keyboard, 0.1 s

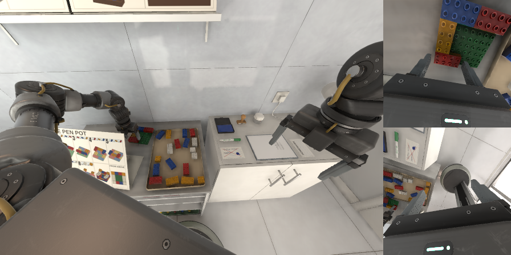R 263 282 167, 0 100 0, 60 0 -80, 110. L -380 643 518, 0 100 0, 99 0 -14, 74. Base. Camera 686, 0 73 68, 100 0 0

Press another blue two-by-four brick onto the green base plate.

L> d5 r5 s1
